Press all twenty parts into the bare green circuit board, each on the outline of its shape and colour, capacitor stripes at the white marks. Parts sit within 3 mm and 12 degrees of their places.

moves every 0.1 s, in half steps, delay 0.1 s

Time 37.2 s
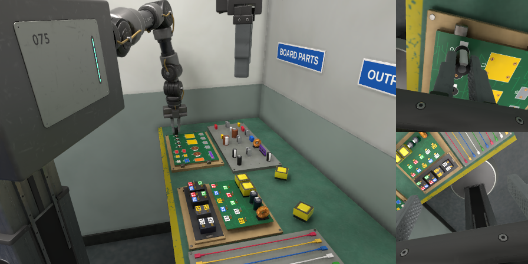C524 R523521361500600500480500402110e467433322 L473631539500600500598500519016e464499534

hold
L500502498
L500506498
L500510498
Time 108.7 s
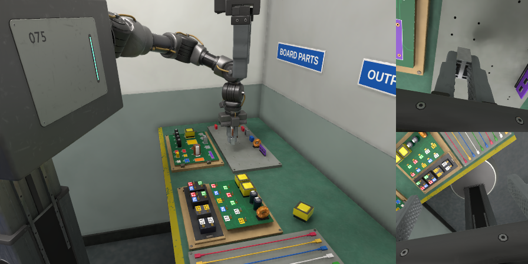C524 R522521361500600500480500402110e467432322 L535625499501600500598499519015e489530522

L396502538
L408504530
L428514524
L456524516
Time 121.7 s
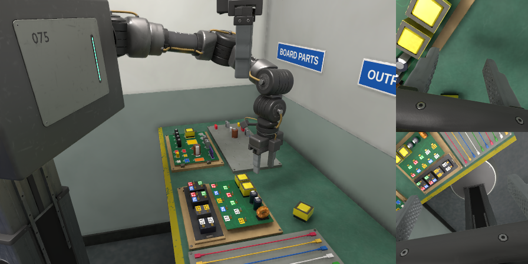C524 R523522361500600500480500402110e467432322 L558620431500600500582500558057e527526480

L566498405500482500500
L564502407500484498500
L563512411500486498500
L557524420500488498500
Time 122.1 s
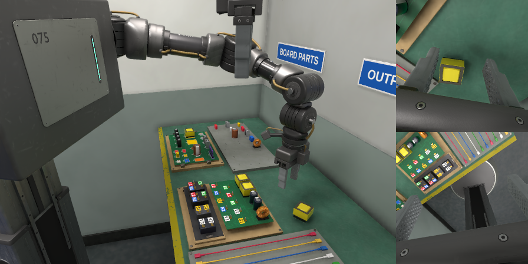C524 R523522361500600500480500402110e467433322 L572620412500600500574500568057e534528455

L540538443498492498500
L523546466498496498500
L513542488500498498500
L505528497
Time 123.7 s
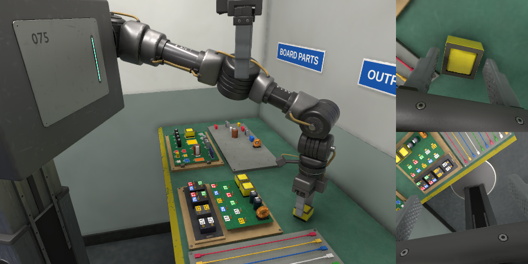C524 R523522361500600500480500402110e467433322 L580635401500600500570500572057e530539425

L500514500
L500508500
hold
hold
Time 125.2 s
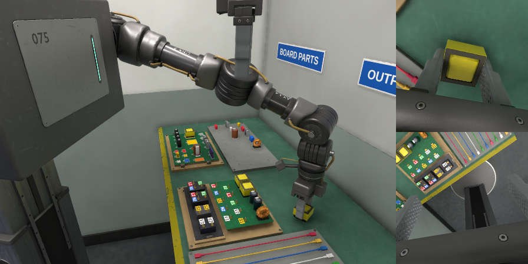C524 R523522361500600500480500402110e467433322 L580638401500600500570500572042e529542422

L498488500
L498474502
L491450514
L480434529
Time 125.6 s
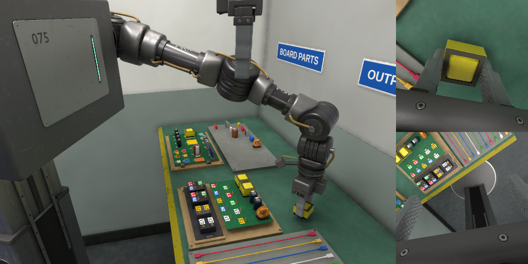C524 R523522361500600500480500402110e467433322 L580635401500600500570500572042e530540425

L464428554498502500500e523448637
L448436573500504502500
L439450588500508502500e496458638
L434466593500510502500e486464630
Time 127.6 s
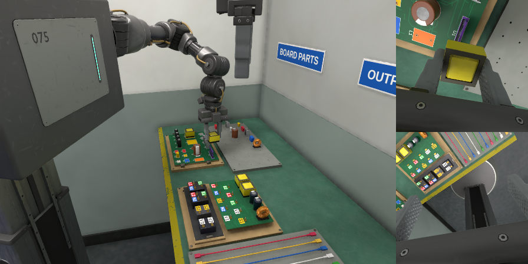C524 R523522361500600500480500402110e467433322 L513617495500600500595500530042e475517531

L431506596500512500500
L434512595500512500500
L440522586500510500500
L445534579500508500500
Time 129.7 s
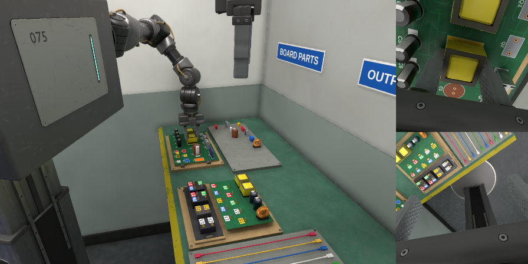C524 R522521360500600500480500402110e468432322 L493634522500600500598500520042e460515535

L500528500
L500516500
L500502500
L500500500
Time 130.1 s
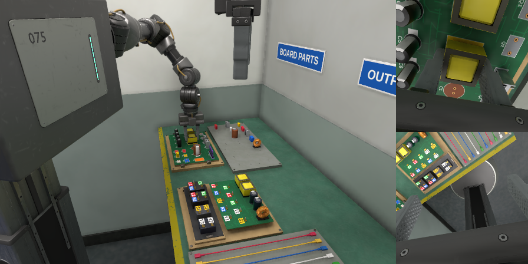C524 R523522360500600500480500402110e468433322 L493634522500600500598500520042e459515535

hold
hold
hold
L500500498500500500510
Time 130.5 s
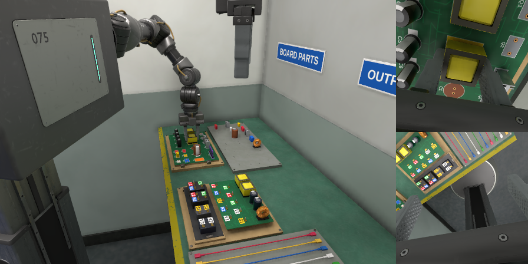C524 R523522361500600500480500402110e467433322 L493634522500600500598500520042e459514535

L500500498500500500509
hold
hold
L498498500
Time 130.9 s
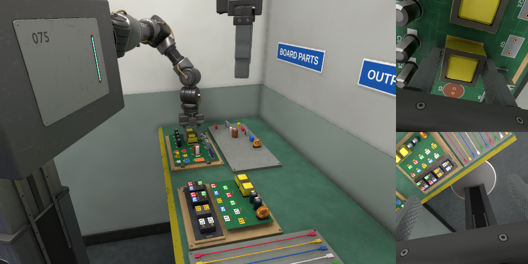C524 R523522361500600500480500402110e467432322 L493634522500600500598500520051e459514535

L498490500
L500478500
L504458501
L508446502
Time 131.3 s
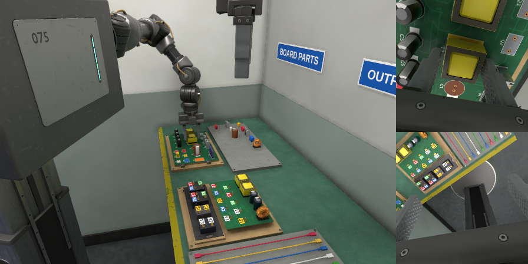C524 R523522361500600500480500402110e467433322 L493632522500600500598500520051e457513536

L529456508
L554476515500500500492
L579492522
L599498526
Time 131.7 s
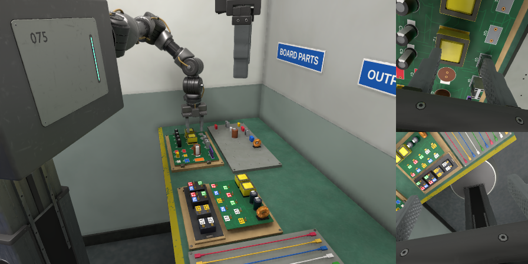C524 R523521361500600500480500402110e467433322 L498623524500600500598499520050e455512536

L607502528
L607500528
L605498527e590522469
L603498527
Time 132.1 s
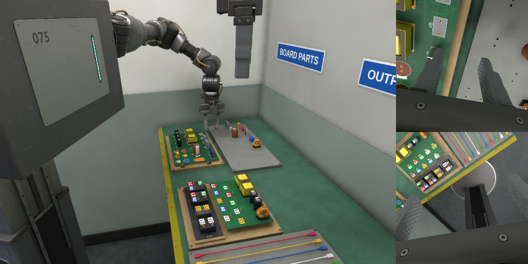C524 R523522361500600500480500402110e467432322 L520623530500600500598500520043e470517532

L599498526
L585502523
L565508519
L548514514
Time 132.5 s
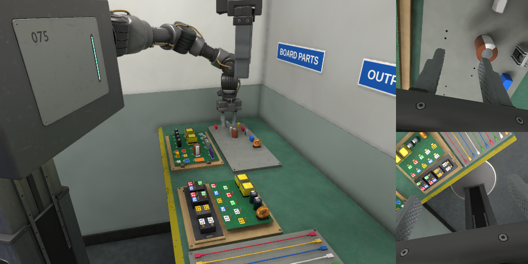C524 R523522361500600500480500402110e468432322 L541623536500600499598500520043e491522522

L525516509
L507516504
L500512502
L500504500500500500500
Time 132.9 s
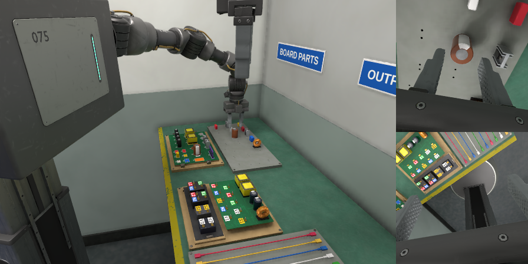C524 R523522361500600500480500402110e468432322 L546626537500600500598500520043e496525518

hold
hold
L498506500
L498514500
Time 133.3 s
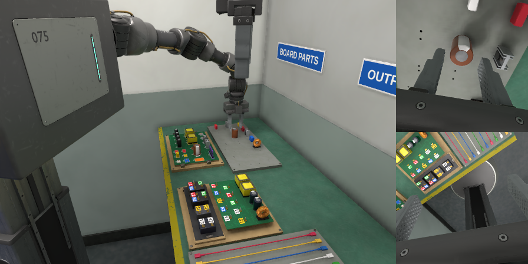C524 R523522361500600500480500402110e468432322 L546627538500600500598500520043e496525518

L498524500
L500528500
L500526500
L500520498
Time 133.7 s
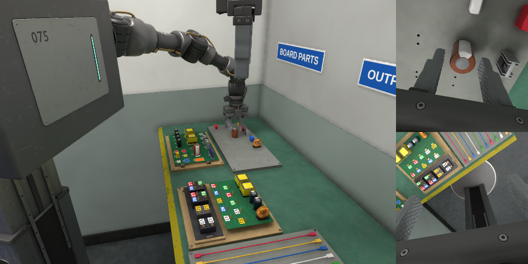C524 R523522361500600500480500402110e468432322 L546632538500600500598500520043e497528517

L500512498
L500506500500502500460
L500502500500502500460
L500502500500500500460
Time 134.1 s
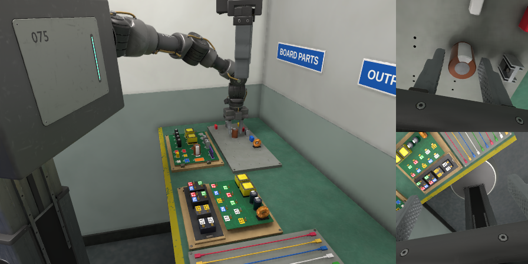C524 R523522361500600500480500402110e468432322 L546635537500600500598500519043e498530515

L500500500
hold
L500498500500500500464
hold
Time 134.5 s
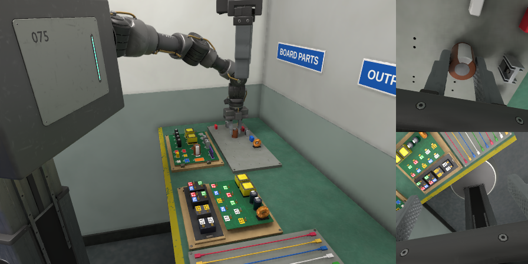C524 R523522361500600500480500402110e468432322 L546635538500600500598500519029e499531515

hold
L500498500
L500488500
L498474500
L489450494500508498500
L477434485500522500500
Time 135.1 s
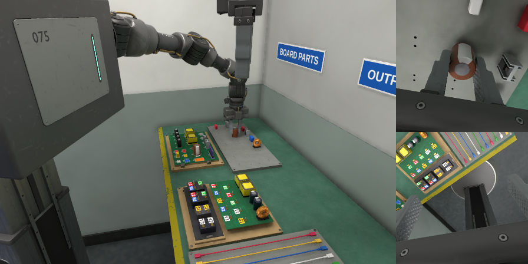C524 R523522361500600500480500402110e468432322 L546633538500600500598500519029e498529516

L457438473500554500500
L440456463500584500500
L434474462500600500500
L438488463500602502500
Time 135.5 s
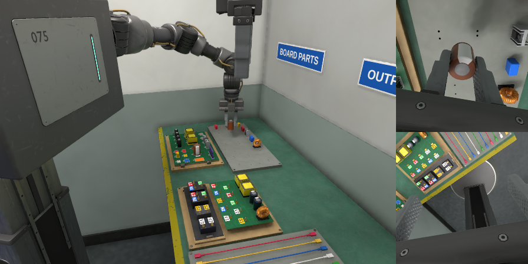C524 R523522361500600500480500402110e468432322 L538621533501600501599499484029e486519526

L444496466500602502500
L450500467498604502500
L453500470498604500500
L455500472500604500500
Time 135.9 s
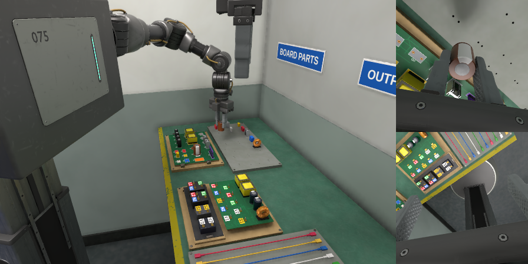C524 R523522361500600500480500402110e468432322 L526620525500600500562500421029e475517531

L455500472500604500500
L457500473500602500500
L455498472500604500500
L453498470500604500500
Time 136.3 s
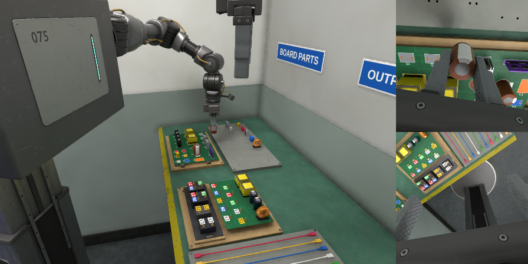C524 R523522361500600500480500402110e468432322 L517620520500600500493500400029e469515533

L448500467500602502500
L442502464500604502500e468498508
L438508463500602500500e466502507
L438518463498594500500
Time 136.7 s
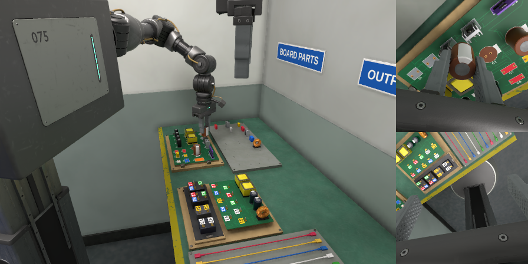C524 R523522361500600500480500402110e467433322 L507620513500600500427500432029e463514535

L453532470498570500500
L471542482500546502500
L487538491500522502500
L498526498500508500500
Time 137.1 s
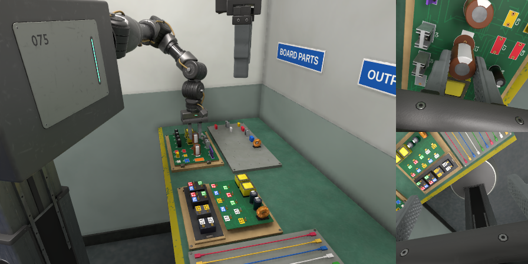C524 R523521361500600500480500402110e467433322 L497626506500600500403500478029e461515535

L500512500
hold
hold
hold
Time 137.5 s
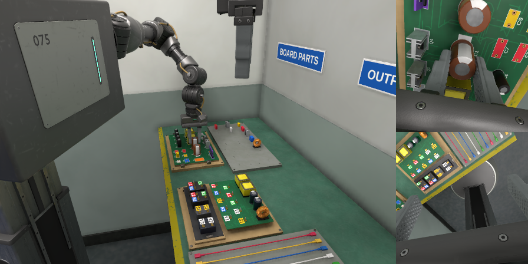C524 R523522361500600500480500402110e467433322 L496630506500600500402500481029e463516535

L502502500
L502504502
L500508502
L498512500
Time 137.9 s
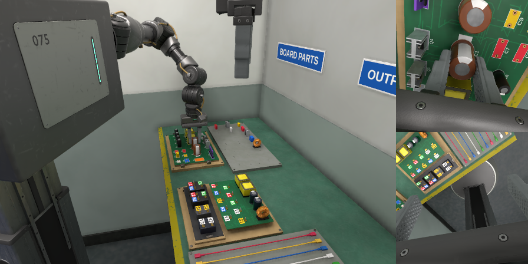C524 R523522361500600500480500402110e467433322 L497630506500600500402500481029e463517535

L500518500
L500526500
L500532500
L500536500
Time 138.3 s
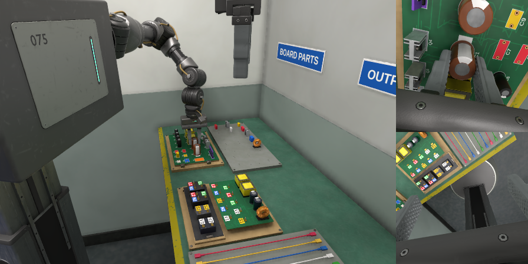C524 R522521360500600500480500402110e467433322 L496631506501600500402501481029e464517534

L500534502
L503504505500500500500
hold
hold
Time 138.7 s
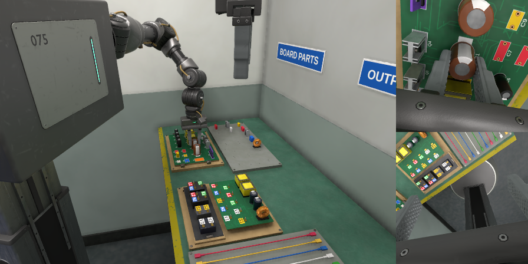C524 R523522361500600500480500402110e467433322 L497632506500600500402500481029e465517534

hold
hold
L504504503
hold
hold
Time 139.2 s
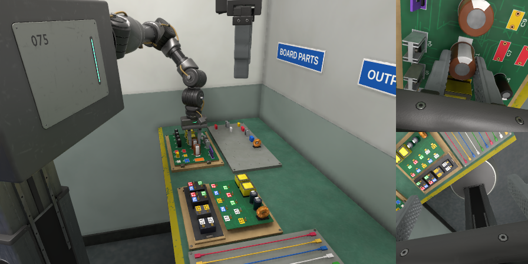C524 R523522361500600500480500402110e467433322 L497632506500600500402500481029e465517534

hold
hold
L504504503500500498510
hold
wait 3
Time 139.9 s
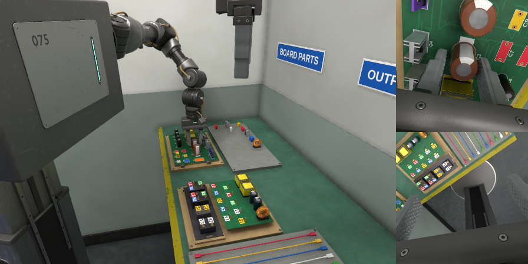C524 R523522361500600500480500402110e467433322 L497633507501600500402501481039e465518534

R498500498 L498490500
L498478500
L502458500
L508438500500500500510
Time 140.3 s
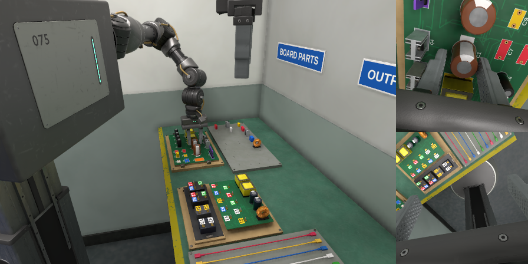C524 R523522361500600500480500402110e467433322 L497631507501600500402501481039e463517534

L535432501
L567440501
L596462501
L614482503
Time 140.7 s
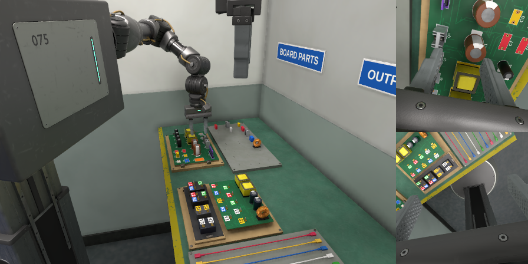C524 R523522361500600500480500402110e467433322 L506617507501600500402501481049e464515534

L616496503
L616498503
L613498505e590516459
L613498505e591510453
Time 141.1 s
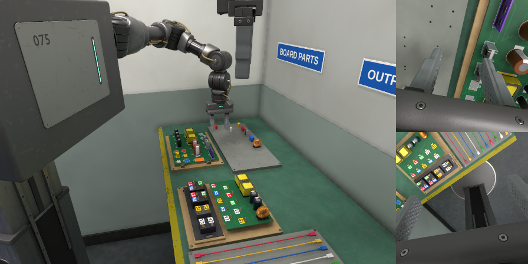C524 R523522361500600500480500402110e467433322 L527616508501600500402501481049e477518530

L613500505502500500500
L616502503
L609512504
L599526504
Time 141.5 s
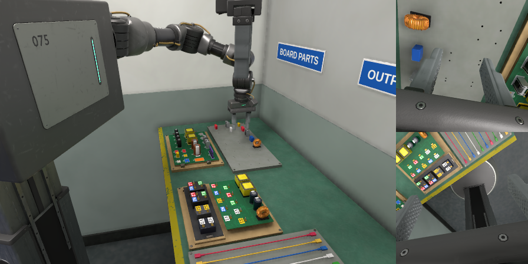C524 R523522361500600500480500402110e467433322 L554616510500600500402500481049e502522515

L573540503
L545548501
L520544504
L507534504
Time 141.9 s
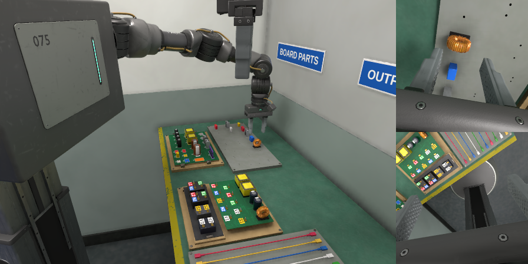C524 R523522361500600500480500402110e467433322 L567623510500600500402500481049e512527504

L502518502
hold
hold
L498506500
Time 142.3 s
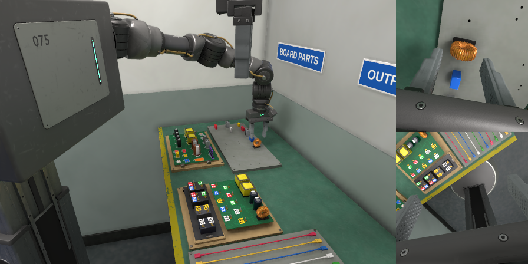C524 R523522361500600500480500402110e467433322 L568628511500600500402500481049e514530500

L496516499
L496528499500498500500
L498534500
L500530500
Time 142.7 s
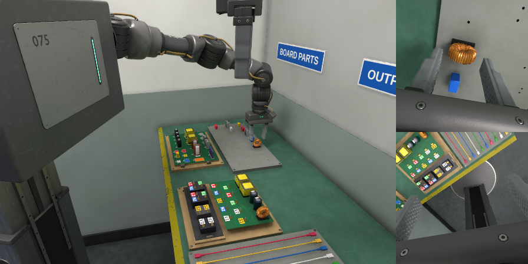C524 R523522361500600500480500402110e467433322 L567632511500600501402500480049e514533499

L500524500
L500516500
L500510500
hold
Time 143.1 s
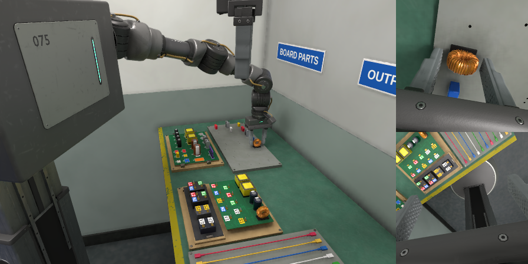C524 R523522361500600500480500402110e467433322 L568636511500600501402500480049e515536497

hold
hold
L500498500500500500460
L500498500500500500460
L500500500500500500460
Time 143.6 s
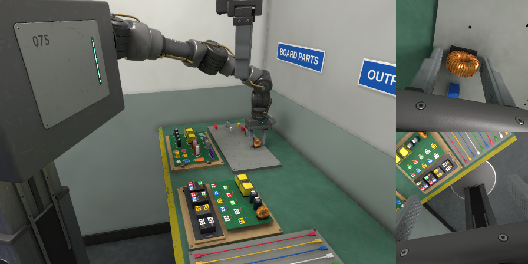C524 R523522361500600500480500402110e467433322 L568636511500600501402500480049e515536496

L500500498500500500460
L498500498500500500466
hold
L500494500
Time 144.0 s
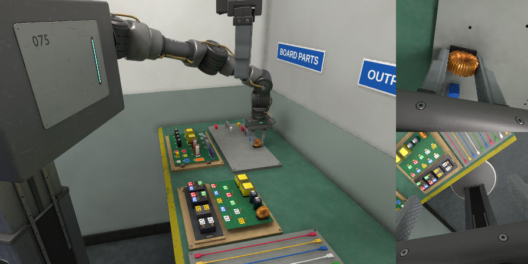C524 R523522361500600500480500402110e467433322 L568636511500600501402500480033e515536497

L500484500
L492468498
L481450492
L458442483
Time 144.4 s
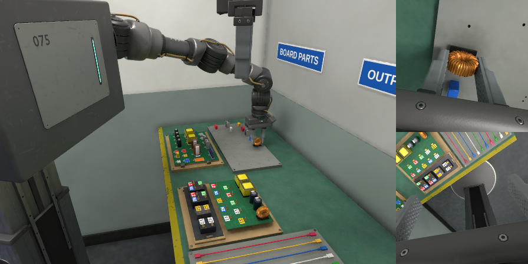C524 R523522361500600500480500402110e467433322 L567634510500600501402500480033e514534499

L428448471
L408462463
L401474457
L399488455
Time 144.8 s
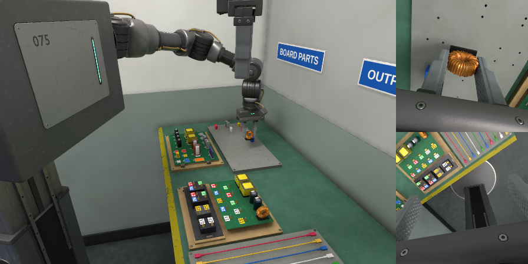C524 R523522361500600500480500402110e467433322 L555623505501600501402501480033e501525515

L397496454
L397500454
L397502454
L395504454
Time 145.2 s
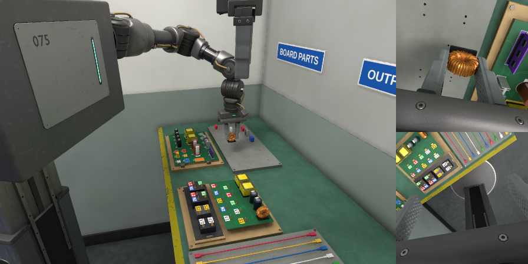C524 R523522361500600500480500402110e467433322 L534621496501600501402501480033e489523524

L395504456
L401508457
L408516461
L427528467
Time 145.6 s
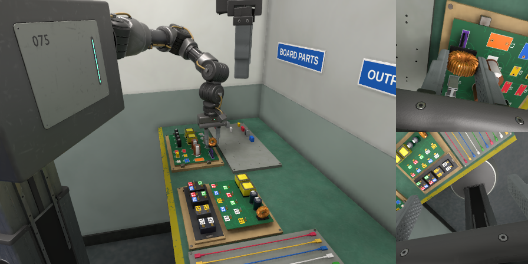C524 R523522361500600500480500402110e467433322 L513622486501600501402501480033e481523528

L451538480
L476538489500502500500
L491530496e509508494
L498518500
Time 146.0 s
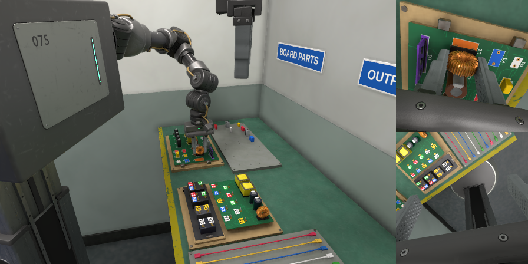C524 R523522361500600500480500402110e467433322 L502629481501600501402501480033e481526528

hold
hold
hold
hold
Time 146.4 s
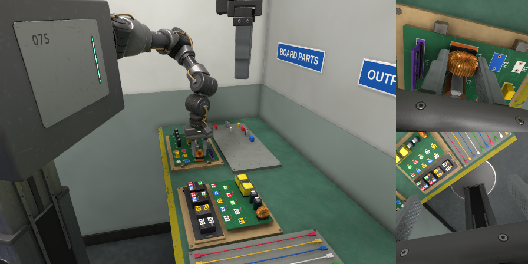C524 R523522361500600500480500402110e467433322 L502632481501600501402501481033e482526527

L498500500
L498502500
L498506500
L498510500
L498518500
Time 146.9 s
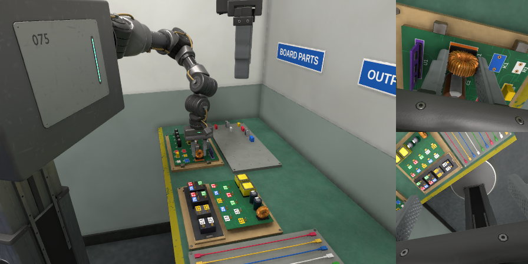C524 R523522361500600500480500402110e467433322 L502633481501600501402501481033e482526527

L500524500
L500526500
L498532500
L498534500
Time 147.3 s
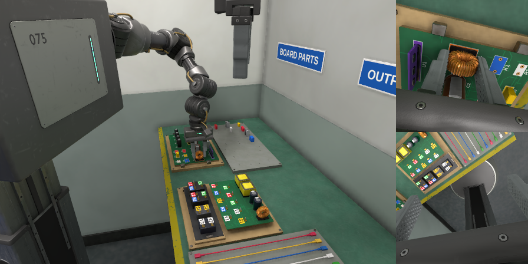C524 R522522360500600500480500402110e467433322 L502634481501600501402501481033e482527527

L498532500
L498518500
L498506500
L498502500
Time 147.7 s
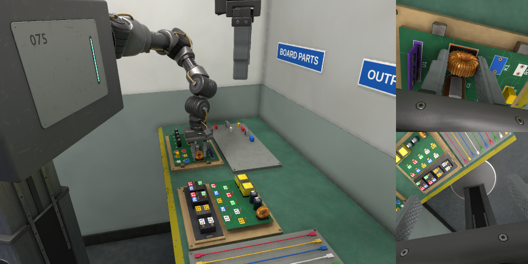C524 R523522361500600500480500402110e467433322 L502634481501600501402501481033e482527527

hold
hold
hold
L500502500500500500511
